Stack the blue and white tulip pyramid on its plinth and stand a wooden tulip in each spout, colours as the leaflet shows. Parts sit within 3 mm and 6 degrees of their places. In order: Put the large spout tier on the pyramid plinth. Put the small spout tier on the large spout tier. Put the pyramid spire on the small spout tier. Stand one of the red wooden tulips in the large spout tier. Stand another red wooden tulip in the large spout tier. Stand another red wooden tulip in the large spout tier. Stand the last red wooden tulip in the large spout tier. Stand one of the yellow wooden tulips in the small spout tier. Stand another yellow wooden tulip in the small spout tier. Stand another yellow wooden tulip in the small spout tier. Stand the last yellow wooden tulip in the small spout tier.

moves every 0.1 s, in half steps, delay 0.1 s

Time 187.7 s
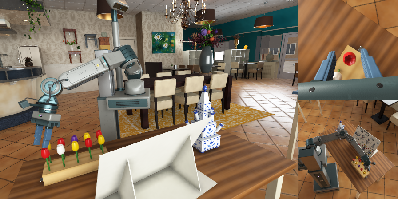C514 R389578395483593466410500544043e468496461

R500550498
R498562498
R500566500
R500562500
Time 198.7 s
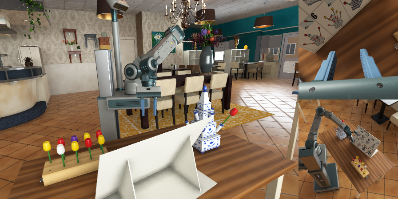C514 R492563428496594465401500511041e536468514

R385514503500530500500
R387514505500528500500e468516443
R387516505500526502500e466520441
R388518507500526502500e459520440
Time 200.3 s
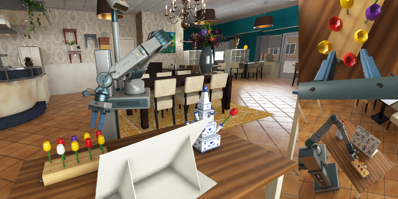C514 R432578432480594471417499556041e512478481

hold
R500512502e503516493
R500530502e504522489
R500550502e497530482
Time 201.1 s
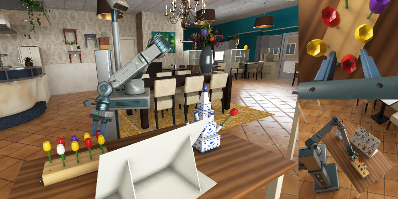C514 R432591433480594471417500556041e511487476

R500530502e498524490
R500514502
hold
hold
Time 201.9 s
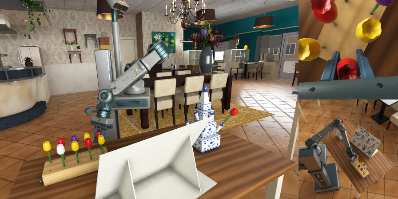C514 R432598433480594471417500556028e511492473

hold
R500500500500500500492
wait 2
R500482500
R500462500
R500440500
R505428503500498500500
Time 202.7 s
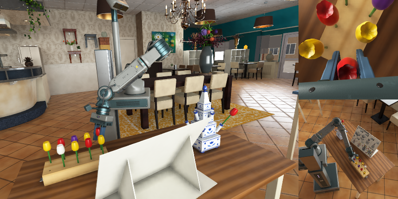C514 R432593433480594471417500556028e511489474

R528422511500490500500e522440543
R554424521500482500500e536436559
R580438529500474500500e547438571
R593454535500470500500e548444579
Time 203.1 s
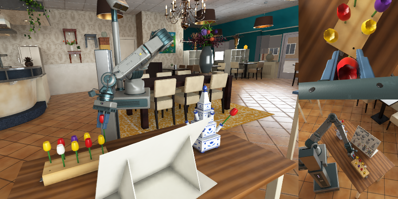C514 R439577436483594469412500548028e515476483

R602468537500468500500e547452583
R604474539500466500500e543454584
R604480541502464500500e536460583
R604484539502462500500e530464582
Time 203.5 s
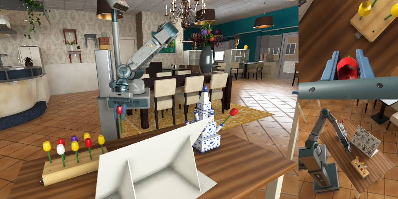C514 R461570444491593466403500525028e525465501

R604488539500462500500e526468583
R602488539500462498500e520470580
R600490538500462498500
R597492536500462500500
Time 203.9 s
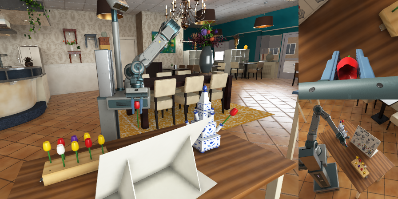C514 R482567453501593465400500498028e531458519

R595494536500462500500
R596494538502462500500e505482566
R594494539500462500500e507488564
R594496537500462502500e504488562
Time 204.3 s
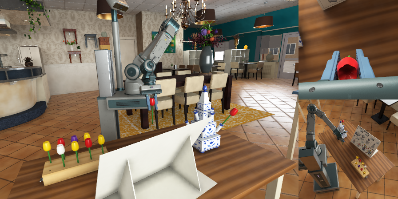C514 R502566461510594466405500470028e532453534

R594496537497462507500e505492566
R594496537495464509500e508498572
R592496537492466512500e511506577
R589496534490466514500
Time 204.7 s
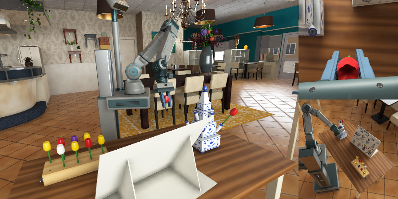C514 R522565469514593467416494446028e534452548

R589496532487468516500
R587496532483470517500
R589498534481472517500
R589498534481472517500e519544588
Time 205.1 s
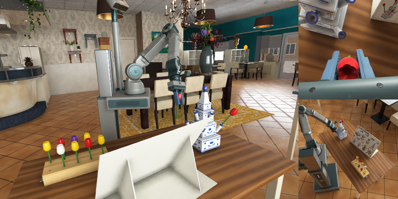C514 R540565476511591460432478430028e536455565

R593498535480472516500e517552590
R597496536478472514500
R602496537478472512500
R604498537481474509500
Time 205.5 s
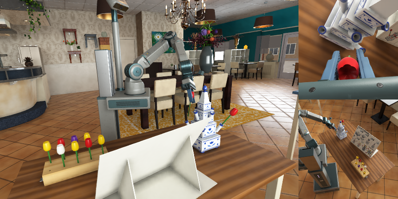C514 R560564483510585449451459423028e539466584

R597498536485476507500
R587500534490478504500
R563500526496484501500
R539500514498492500500
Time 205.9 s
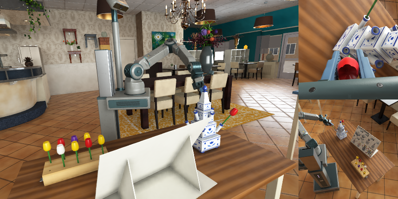C514 R579564491515581443467450420028e541477597

R519498505
hold
hold
hold
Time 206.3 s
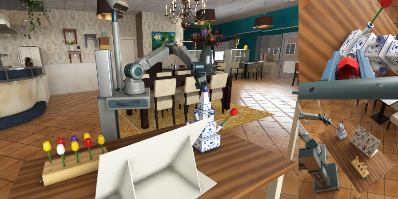C514 R583564492517580443468450420028e541479598

hold
R491512495500498498500
R484522491499496496500
R485528484e506480466
R489532482
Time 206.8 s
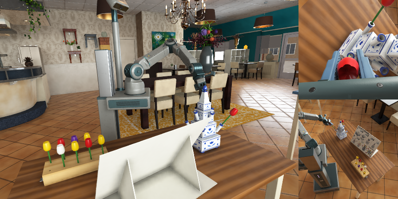C514 R581566491518580443469450420028e541476595

R492540479
R492540477500500498500
R494536479
R493526485
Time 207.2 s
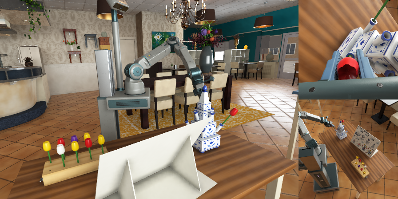C514 R579574487519580443469450420028e544474586

R497514492
hold
R500504498
hold
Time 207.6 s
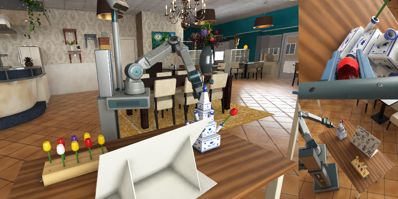C514 R578577485520579442468449420028e546474583

R500504498500500500526
hold
hold
hold
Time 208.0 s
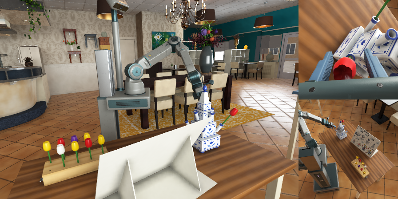C514 R578578485519579442468449420054e546475583

R498498502
R490490510
R473480519500502500500
R440474516504508499500
R412476505506518499488e472462505
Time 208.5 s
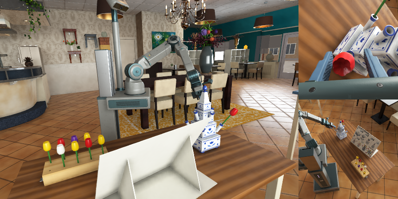C514 R576575487519579442468449420054e544473585

R396486483511524496500e486472488
R393498468517526493500e502482463
R395506457521528490500e512484439
R399508454522528488500e513482421
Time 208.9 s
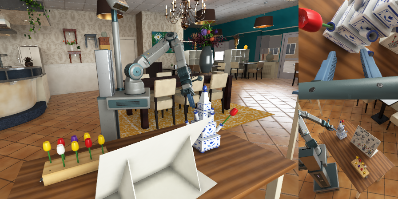C514 R556572484513583446454457422042e541467582

R405508453522528486500e511482407
R411508454522528486500e505484400
R415508454520528484500
R415508454519530483500
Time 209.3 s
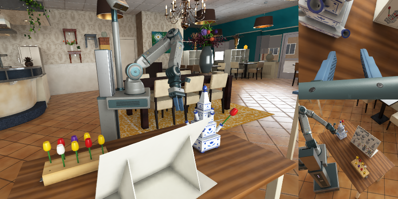C514 R536574475512590458436474428042e543463564

R415508452517532483500
R417508451513532484500e488502394
R415508452510532486500e487508401
R413506452508534488500e482510406
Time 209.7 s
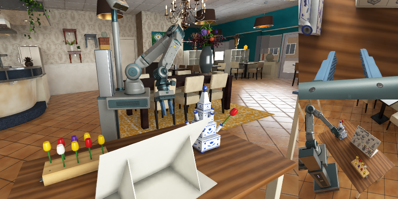C514 R518576464515593466419492443042e542462541

R410504448505536491500e479510412
R410502448503538495500e481514422
R410500448502540498500
R410500448500540500500
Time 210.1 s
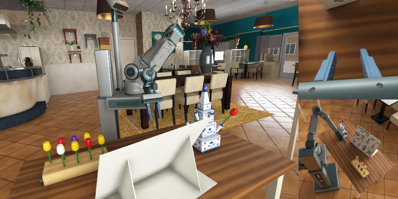C514 R500577454513593466406500465042e538464522

R408500449498538500500
R406498449498538500500e475520437
R404496449500540502500e471522438
R404494449500540502500e467520439
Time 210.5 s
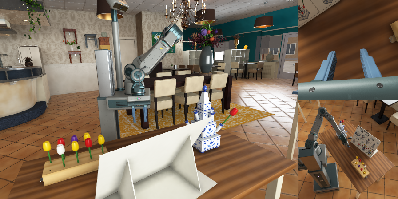C514 R481576443503593464400501493042e532467508

R402490448500538500500e463520439
R398490448500538500500
R398490446500536502500
R398490446498536502500
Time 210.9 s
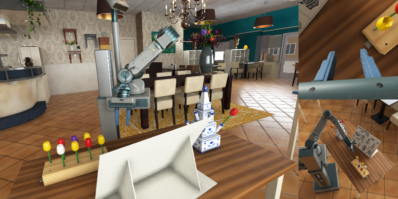C514 R460575431493593465402501522042e524472494

R400492448498534500500
R400496450500532500500e451542439
R409510453500526500500
R422522459500522500500
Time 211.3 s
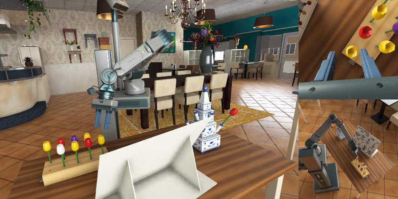C514 R439573420484593468411500545042e514479481

R444522471498514500500
R469518483498508500500
R488510492
R496502499500502502500
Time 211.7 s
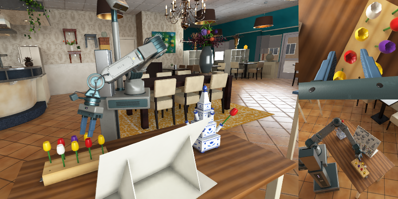C514 R426578413481593470417500555042e506487473

hold
hold
hold
hold
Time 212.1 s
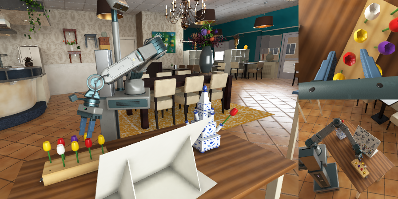C514 R426578413479593470417500556042e506487473

R500514500
R500530500
R500550500
R502562500498500498500
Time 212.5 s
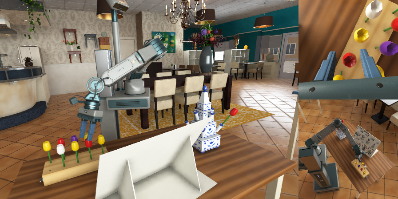C514 R426582413479593470417500556042e505489472

R502566500e495540485
R500562500500500500500
R502548500
R500530500
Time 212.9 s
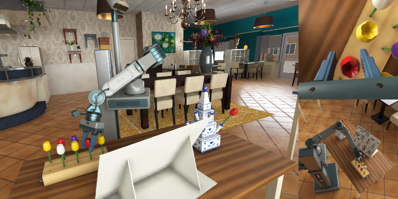C514 R426596413480593470417500556042e504497469

R498514502
hold
hold
R500498500500500500479
hold
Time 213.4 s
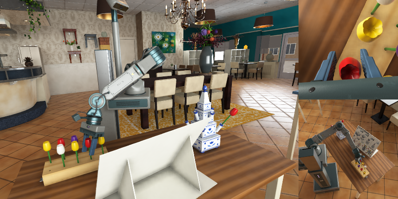C514 R426598413480593470417500556042e504499468

hold
R500500500
hold
R500500500500500500492
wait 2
R500482500
R500460500
